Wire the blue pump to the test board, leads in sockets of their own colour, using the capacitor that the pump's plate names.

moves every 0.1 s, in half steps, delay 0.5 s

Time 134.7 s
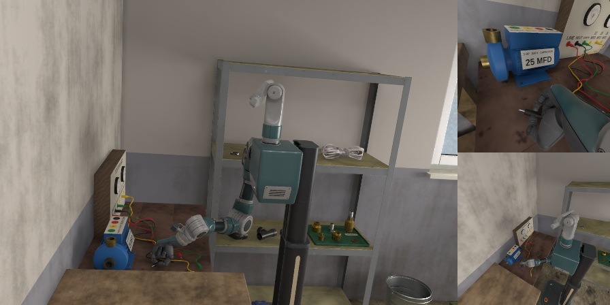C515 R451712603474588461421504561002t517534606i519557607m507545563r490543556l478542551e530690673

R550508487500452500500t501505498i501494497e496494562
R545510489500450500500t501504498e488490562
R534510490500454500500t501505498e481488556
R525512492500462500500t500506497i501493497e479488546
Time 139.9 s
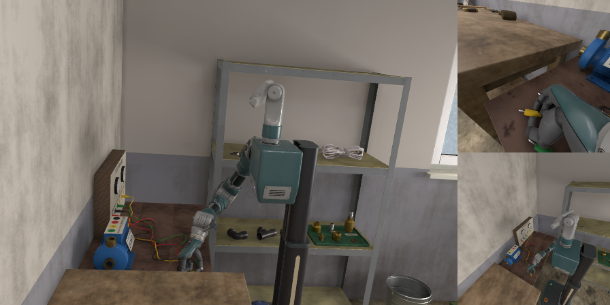C515 R487718601531588464420504440003t518533606i518560608m507543574r490540566l479539559e512676713

Rt501510495i502490495m500500497r500500497
Rt500507497i501494497m500500497r500500497l501501497
Rt500505498i501495498m500500497r500500497
Rm500500497r500500497l500500498
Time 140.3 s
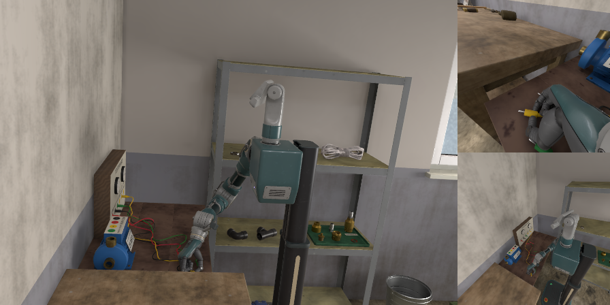C515 R487718601531588464420504440002t518534606i519557608m507543573r490540566l479539559e512676713

Rm500500497r500500497l500500498
Rm500500497l500500498
R503500497m500500497r500501497l500501498
R503494497
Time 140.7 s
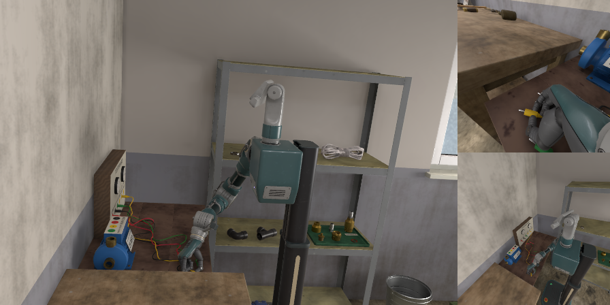C515 R487718601531588464420504440001t518534606i519556607m507544569r490540561l479540555e512676713

R504486499m500501498l500501499
R504472501m500501498r499501499l500501499
R507466502
R504476501
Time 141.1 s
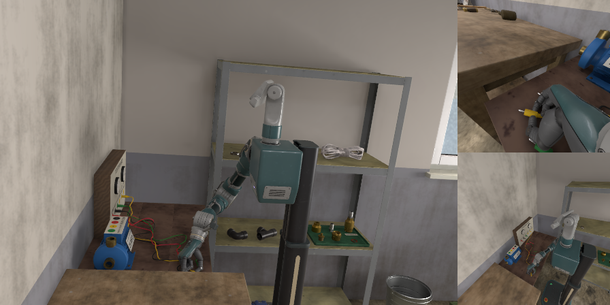C515 R487718601531588464420504440001t518534606i519556607m507544566r490540558l479540553e512676713

Rr500501499
R502498499
hold
R502496499
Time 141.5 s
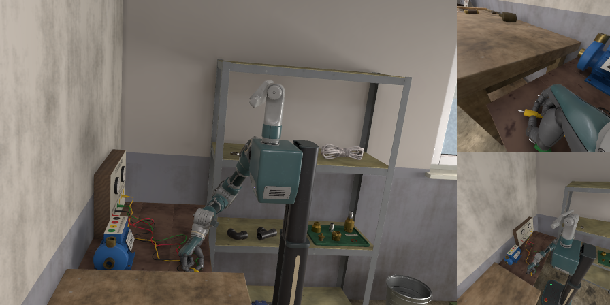C515 R487713601531588464420504440002t518534606i519557608m507545563r490542557l478541551e512675714

R499484498
R496466499
R487446498500504500500e475486499
R476432497500510500500
R457428490500520500500
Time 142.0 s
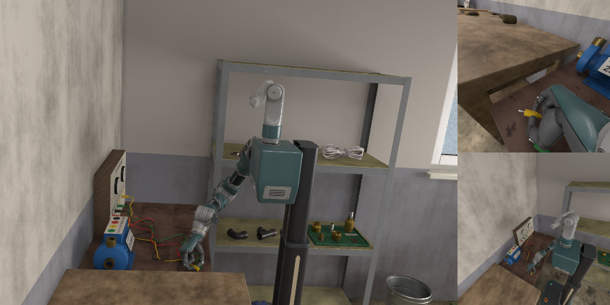C515 R488712601531588464420504440002t518534606i519557608m507545563r490542556l478541551e511675714

R443432486500530500500
R429446480500538500500
R424466477500542500500
R419488474500544500500t501506497i501494497
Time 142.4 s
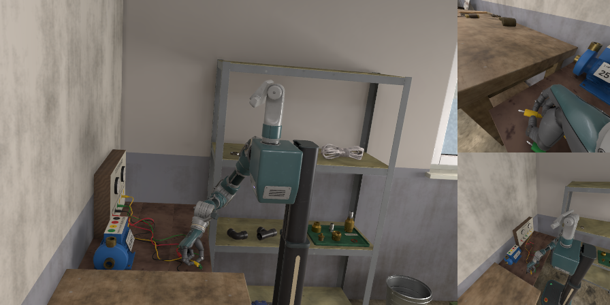C515 R485704601530588464419504442002t517534606i519557608m507545563r490542556l478541551e507673714

R419508474501544502500t501507496i501493496e488514439
R421528474501542502500t501509496i501492496e495514441
R425546475501540502500t501510495i502491495e502514443
R435566478500534500500t501511494i502490494
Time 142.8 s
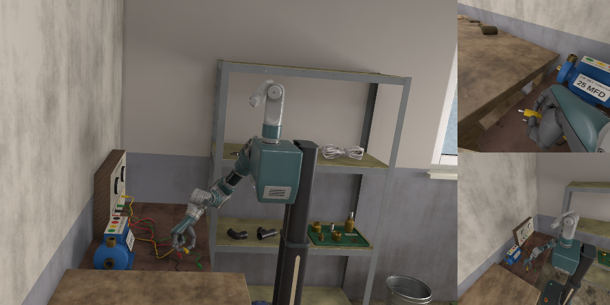C515 R472692598522588458408504461002t517534606i519557608m507545563r490542556l478541551e503675704

R447580483500526500500t501512494i502489494
R463582488501514502500
R477574492t501513493i502488493
R488560495
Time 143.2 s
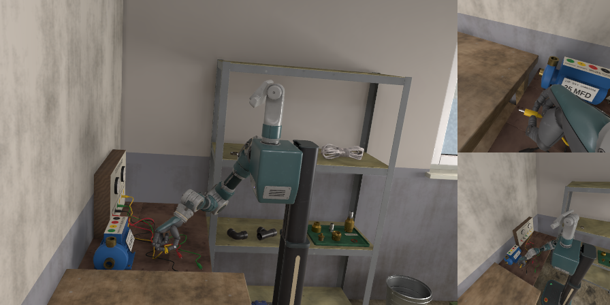C515 R454694593508588453401504490001t518534606i519556607m507545563r490542556l478541551e501678692

R495544497e503502497
R499524498t502511494i498490494r500501499e498500501
R502508499t502507497i496494497m500501499
Rt503506497i497495497
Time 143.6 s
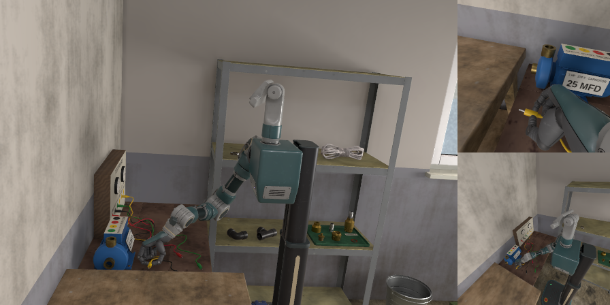C515 R444710590501588453400504506001t518534606i519556607m507545563r490542556l478541551e504681685

hold
hold
R508500500
R515500500
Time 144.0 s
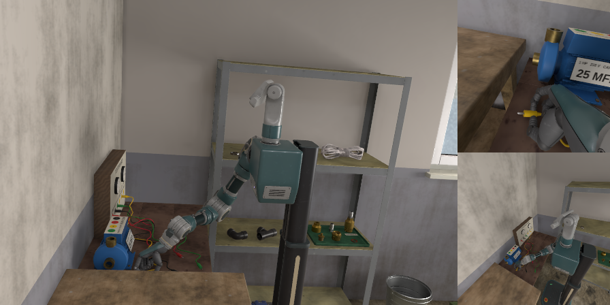C515 R442718589500588453400504506001t516534606i522556607m507545563r490543556l478541551e505681685

R516500499
R510502499t500505498i500496498
R506502498t500502499i500498499
Rt500499500i500501500
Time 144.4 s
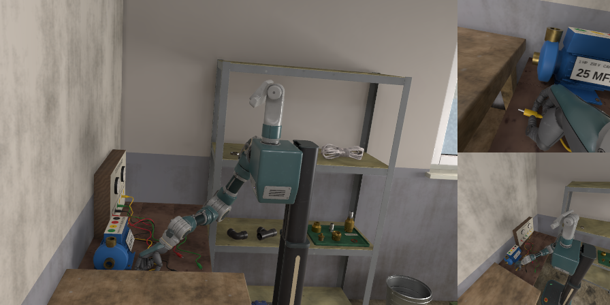C515 R442717589500588453400504506002t518534607i520556608m507546562r490543556l478541551e505681685

Rt500499500
Rt500498500i500502500
Rt500497500i500502500
R502500499t500494500i499507500m500499502r500499501l500499501
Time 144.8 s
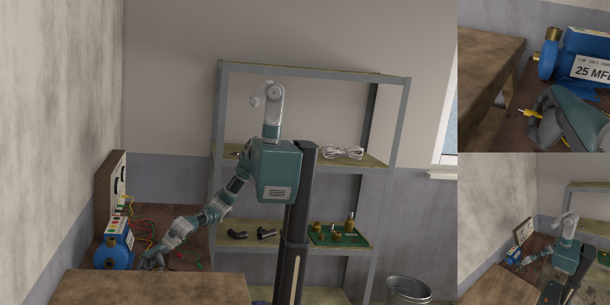C515 R445718589500588453400504506002t518534607i519556608m507546562r490543556l478541551e506682686

Ri499507500m500498506r500499502l501498503
Rt500498500m500498507r500498506l501498506
Rt499500500i499502500m500498507r500499504l500500504
Ri499501500m499500506r500497504l500500503
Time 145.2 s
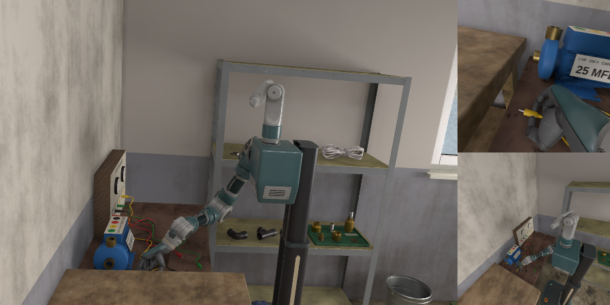C515 R445718589500588453400504506005t518532607i519558608m507546562r490543556l478541551e506682686

Rm499500505r500499505l500500502
R504498499
R506490500l500500502
R513482502
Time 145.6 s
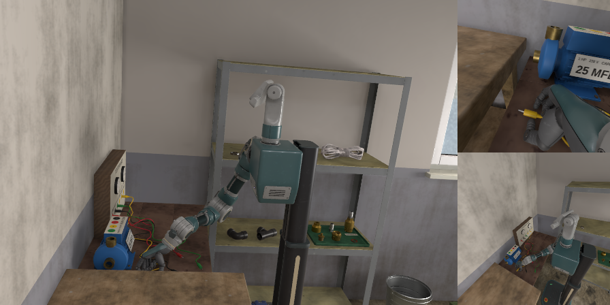C515 R445718589500588453400504506012t518527607i518565608m507543568r490541560l479539555e506682686

R526476504r500500501
R543474510l501500501
R561476515500498500500
R573480520500494500500e526504538
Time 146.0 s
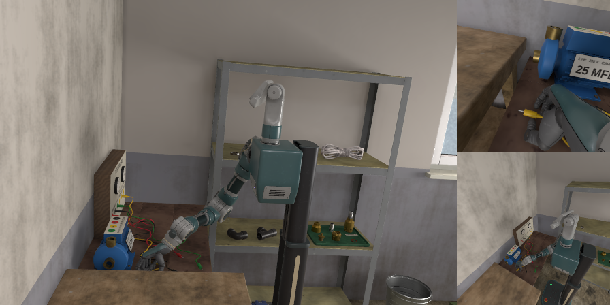C515 R445718590500588453400504506012t517527607i518566608m506543574r490540565l478539558e506682686

R578488524502492499500
R577496525502490499500
R569502521500490500500
R559506515500490500500
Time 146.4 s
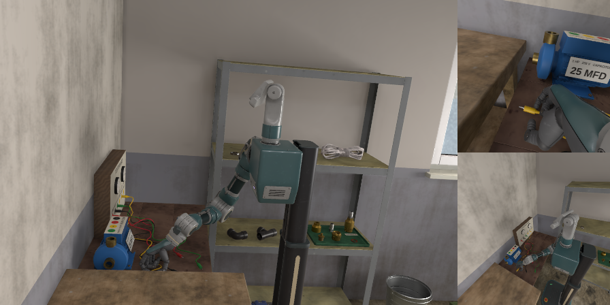C515 R451713591500588453400503506012t517527607i517566608m506543574r490540566l479539559e510683689

R543510510500492500500
R529514506500494500500
Re502496512
R506504500
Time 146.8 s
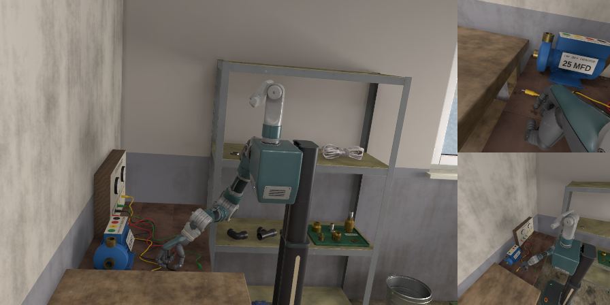C515 R467711597503588453400504500012t517527607i517566608m506543574r490540566l479539559e517684698

hold
hold
R498498501500492500500
R494496502500484500500
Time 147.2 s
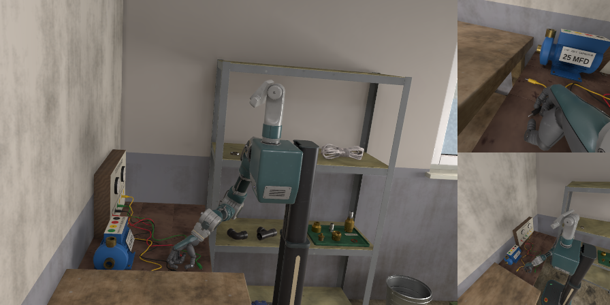C515 R475713599505588453400503495012t517527607i517566608m506543574r490540566l479539559e521684702

R490494503500474500500
R490494503500466500500
R487496506500458500500
R487496506500454500500
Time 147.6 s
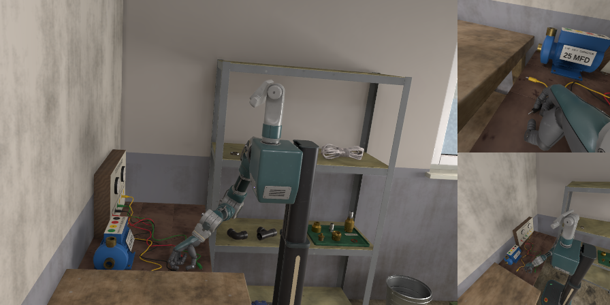C515 R475713599506588453400504495012t517527607i517566608m506543574r490540566l479539559e520683703

R487498504500452500500
R489498503500452500500
R489500503500452500500
R489502503500452500500
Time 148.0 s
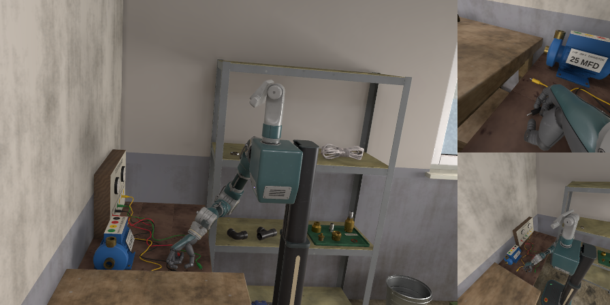C515 R473712600515588455403503475012t517527607i517566608m506543574r490540566l479539559e511677709

R489502503500456500500
R490504503500464500500
R492504502500472500500e463466496
R496502501500480500500
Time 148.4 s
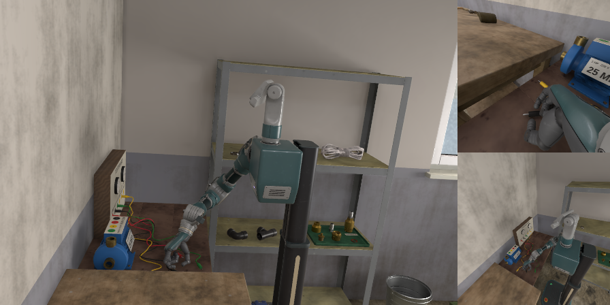C515 R471712602529588463418503443012t517527607i517566608m506543574r490540566l479539559e498667714

R498500501
hold
hold
R502500499
